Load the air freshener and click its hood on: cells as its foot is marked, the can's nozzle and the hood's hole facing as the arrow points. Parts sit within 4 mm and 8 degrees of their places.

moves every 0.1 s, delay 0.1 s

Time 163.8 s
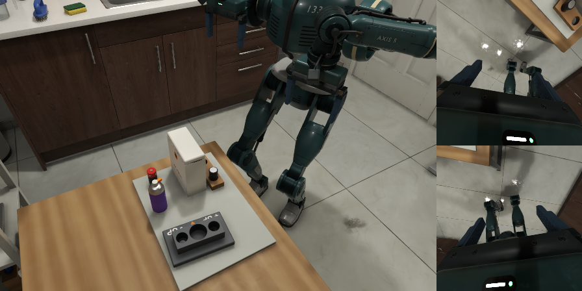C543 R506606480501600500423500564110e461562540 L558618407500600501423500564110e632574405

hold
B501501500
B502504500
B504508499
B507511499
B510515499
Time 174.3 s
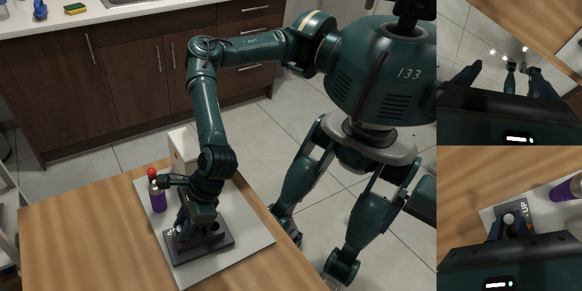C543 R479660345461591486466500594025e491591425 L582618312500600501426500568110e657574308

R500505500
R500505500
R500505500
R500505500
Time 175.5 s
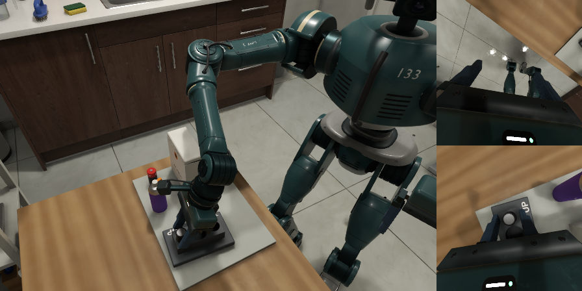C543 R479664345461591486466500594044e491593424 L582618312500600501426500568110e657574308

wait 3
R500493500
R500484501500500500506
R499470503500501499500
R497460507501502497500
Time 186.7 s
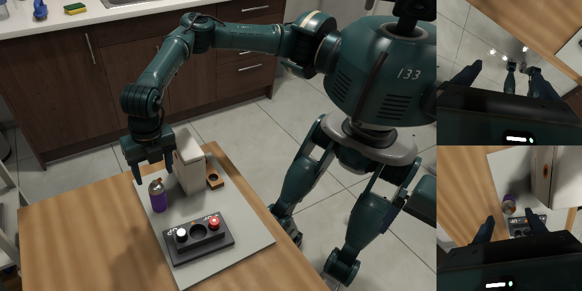C543 R463643373499600501587500549066e486584444 L583618312500600501426500568110e657574308

hold
hold
R500506499
R499513499
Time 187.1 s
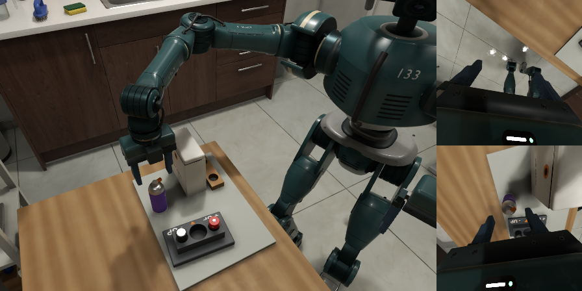C543 R463644373499600501587501550066e486584444 L583618312500600501426500568110e657574308

R499523499
R499530500
R500532500
R500528500500500500485
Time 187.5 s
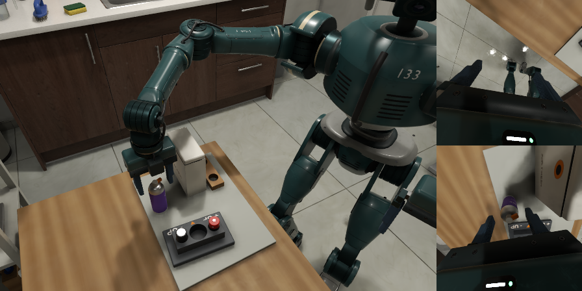C543 R462654373499600501587500550066e485588444 L582618312500600501426500568110e657574308

R500521500
R500514500
R500507500
hold
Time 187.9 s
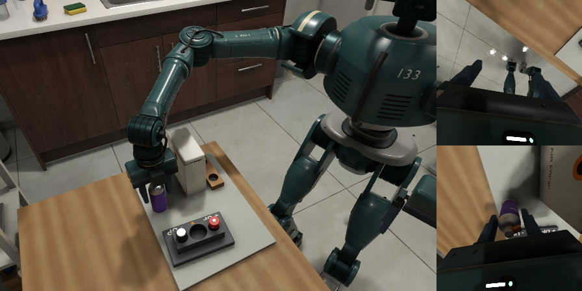C543 R462662373499600501587500550051e485592443 L582618312500600501426500568110e657574308

hold
R500500500500500500476
hold
hold
hold
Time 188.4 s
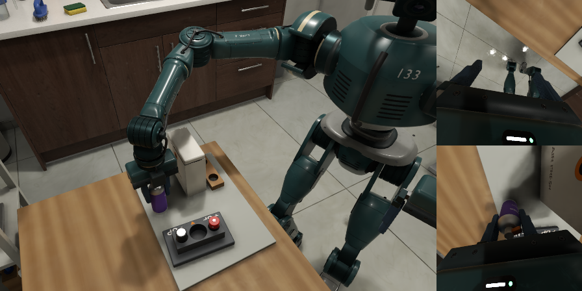C543 R462662373499600501587500550040e485592443 L582618312500600501426500568110e657574308

hold
hold
R500493500
R501486499500499500500
R506477494499492500500
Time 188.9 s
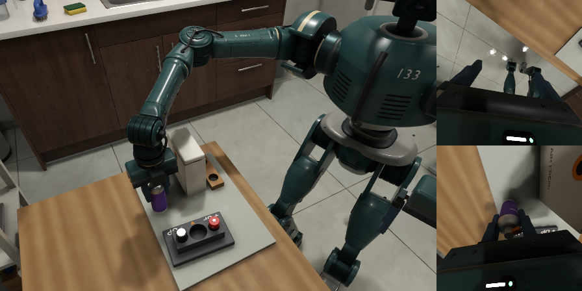C543 R462660373499600501587500550039e485591443 L582618312500600501426500568110e657574308

R512472489500483500500
R519473484500475500500
R523478480501469500500
R525483478501466500500
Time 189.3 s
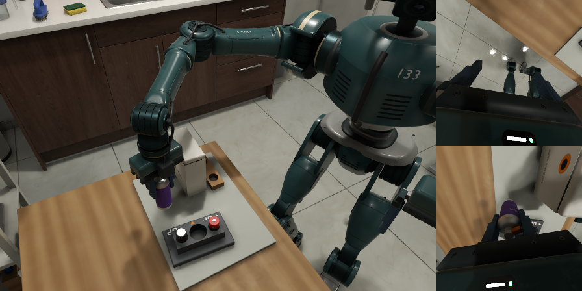C543 R470649366499600500565500576039e486587439 L582618312500600501426500568110e657574308

R525486478500466499500e506492482
R526488477500466499500
R526491477500467500500
R528496476500468500500
